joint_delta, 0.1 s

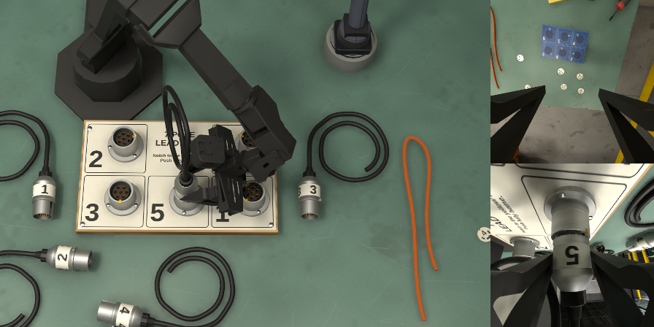R joints 52 20 107 -34 95 144, 324 -317 84, 9 -79 -61, 99 13 -2, 40. L joints -1 -2 82 3 102 1, 397 469 283, -2 -5 -100, -3 100 -5, 66. Camera 842 -258 1405, -39 3 -92, 1 100 3

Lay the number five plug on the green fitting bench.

R510496512488496531496
